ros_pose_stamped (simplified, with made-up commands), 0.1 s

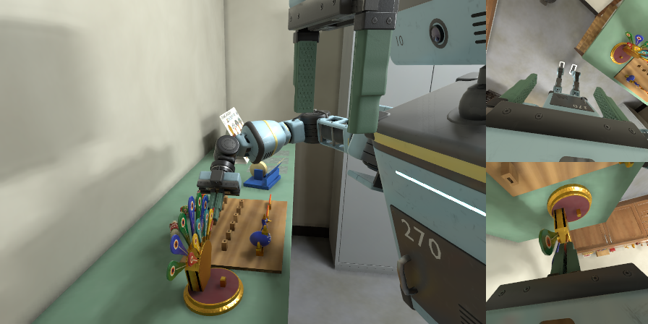R 434 -381 156, 29 72 -63, -93 38 0, 3. L 365 94 486, 0 0 -100, 0 -100 0, 110. Base. Camera 503 379 525, -18 -94 -28, -98 20 -1
right_pose: {position: {x: 0.4337, y: -0.3809, z: 0.1564}, orientation: {x: -0.504, y: 0.749, z: 0.241, w: 0.355}}
right_gripper: {position: 0.0030}
left_pose: {position: {x: 0.3650, y: 0.0945, z: 0.4862}, orientation: {x: 1.000, y: 0.001, z: 0.001, w: 0.001}}
left_gripper: {position: 0.1100}
base: {forward: 0.0000, left: 0.0000, turn_left: 0.000}

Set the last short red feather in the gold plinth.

right_pose: {position: {x: 0.4353, y: -0.3782, z: 0.1525}, orientation: {x: -0.504, y: 0.750, z: 0.240, w: 0.354}}
right_gripper: {position: 0.0000}
left_pose: {position: {x: 0.3653, y: 0.0944, z: 0.4860}, orientation: {x: 1.000, y: 0.001, z: 0.001, w: 0.001}}
